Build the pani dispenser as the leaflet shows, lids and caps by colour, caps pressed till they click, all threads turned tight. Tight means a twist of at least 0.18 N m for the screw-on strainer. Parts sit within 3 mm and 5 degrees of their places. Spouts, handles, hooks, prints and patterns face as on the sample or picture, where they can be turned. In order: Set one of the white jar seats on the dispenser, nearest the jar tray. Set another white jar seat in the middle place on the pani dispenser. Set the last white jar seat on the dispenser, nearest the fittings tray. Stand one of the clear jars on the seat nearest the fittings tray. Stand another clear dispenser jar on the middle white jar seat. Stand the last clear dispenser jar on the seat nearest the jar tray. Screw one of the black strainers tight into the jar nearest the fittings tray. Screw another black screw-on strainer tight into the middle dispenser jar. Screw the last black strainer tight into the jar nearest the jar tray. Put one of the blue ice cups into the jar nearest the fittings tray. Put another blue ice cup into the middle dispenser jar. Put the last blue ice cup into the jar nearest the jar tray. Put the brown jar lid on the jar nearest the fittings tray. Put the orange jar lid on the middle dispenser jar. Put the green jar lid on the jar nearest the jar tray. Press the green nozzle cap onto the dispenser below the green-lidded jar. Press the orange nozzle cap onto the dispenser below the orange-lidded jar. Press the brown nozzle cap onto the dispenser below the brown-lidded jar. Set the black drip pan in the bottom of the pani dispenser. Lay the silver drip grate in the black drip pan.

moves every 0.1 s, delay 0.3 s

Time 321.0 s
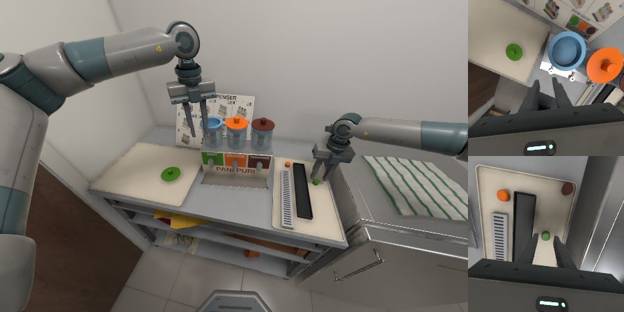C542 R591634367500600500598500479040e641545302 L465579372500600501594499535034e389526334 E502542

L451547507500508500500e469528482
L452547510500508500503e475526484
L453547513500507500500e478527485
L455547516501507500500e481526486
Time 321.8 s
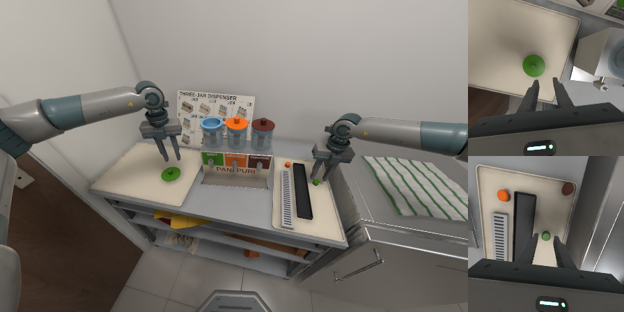C542 R591634367500600500598500479040e642545302 L432614376501600500599499516037e366547322 E502542

L495516502
hold
L500500499500500500500
L500499499
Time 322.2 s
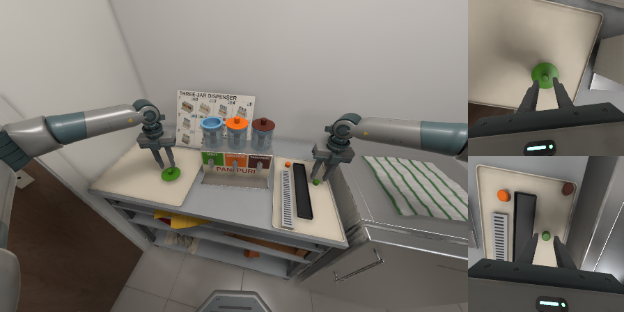C542 R591634367500600500598500479040e642545302 L422628381500600500599500511037e363553319 E502542

hold
hold
hold
hold
hold
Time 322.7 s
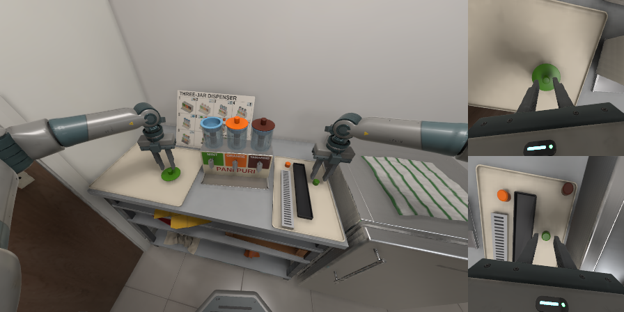C542 R591634367500600500598500479040e642545302 L422630381500600500599500511037e363554319 E502542

L501499499
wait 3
L500503499
L500508500
L500514500
L500517500
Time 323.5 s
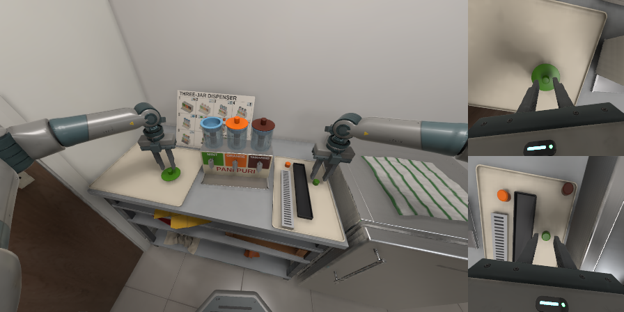C542 R591634367500600500598500479040e642545302 L422630381500600500599500511037e363554319 E502542

L500515499
L500511499
L500506499
hold
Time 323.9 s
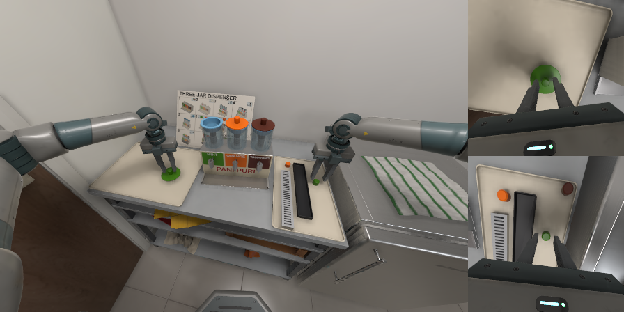C542 R591634367500600500598500479040e642545302 L422635381500600500599500511037e364556320 E502542

L500500499
L500499499500501500480
hold
hold
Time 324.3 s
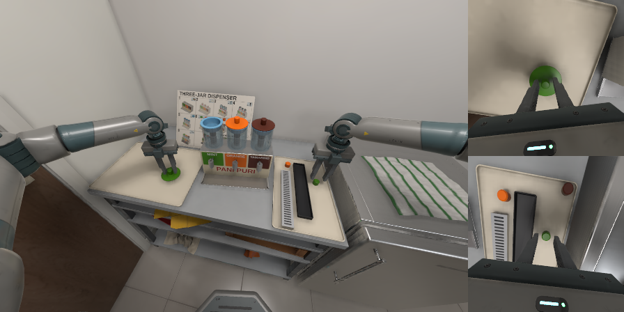C542 R591634367500600500598500479040e642545302 L422638381500600500599500511037e364558320 E502542

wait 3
L500491499
L501481500
L506464502
L511451504
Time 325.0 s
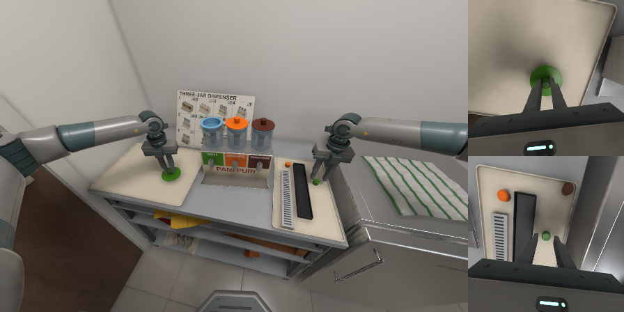C542 R591634367500600500598500479040e642545302 L422638381500600500600500510021e364558320 E502542

L519441506500501500500
L525439506e518472515
L529439506500501500500e522470517
L530439506500501500500e524470517
